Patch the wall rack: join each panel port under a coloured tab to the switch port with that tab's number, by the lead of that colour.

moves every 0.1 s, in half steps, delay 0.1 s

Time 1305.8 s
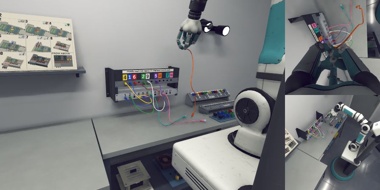C516 R561494467493591541422521441007t500498639i486505615m506511639r493518642l520507590e584448341

hold
hold
hold
hold
hold
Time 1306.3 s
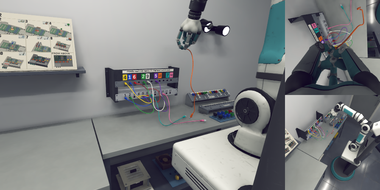C516 R561494467493591541422521441007t500498639i486505615m506511639r493518642l520507590e584448341

hold
hold
hold
hold
hold
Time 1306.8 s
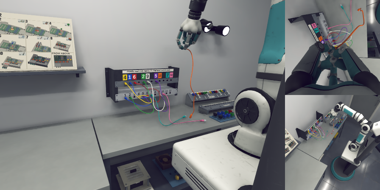C516 R561494467493591541422521441007t500498639i486505615m506511639r493518642l520507590e584448341

hold
hold
hold
hold
hold
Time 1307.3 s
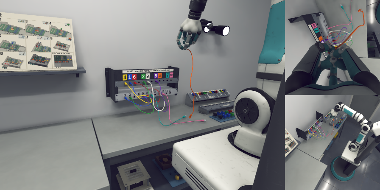C516 R561494467493591541422521441007t500498639i486505615m506511639r493518642l520507590e584448341

hold
hold
hold
hold
hold
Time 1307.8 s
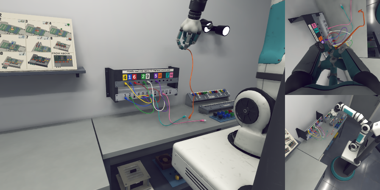C516 R561494467493591541422521441007t500498639i486505615m506511639r493518642l520507590e584448341

hold
hold
hold
hold
hold
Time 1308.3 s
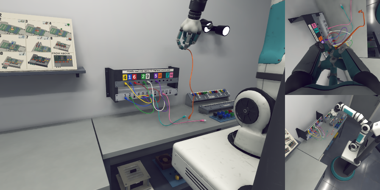C516 R561494467493591541422521441007t500498639i486505615m506511639r493518642l520507590e584448341

hold
hold
hold
R503500498
R506504494
R509508492
